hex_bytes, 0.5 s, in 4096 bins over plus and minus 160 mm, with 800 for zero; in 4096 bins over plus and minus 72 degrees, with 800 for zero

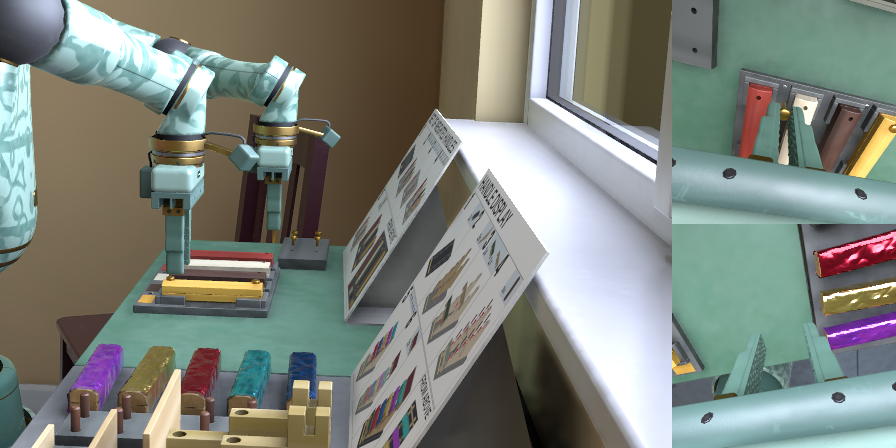R -182 333 1336, 0 100 0, -2 0 -100, 39. L -84 358 1703, 0 100 1, -1 1 -100, 10. Camera 460, 1 21 98, 100 -4 0

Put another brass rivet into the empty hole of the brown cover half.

800801800800800800A5676AC1D887800800800FFF
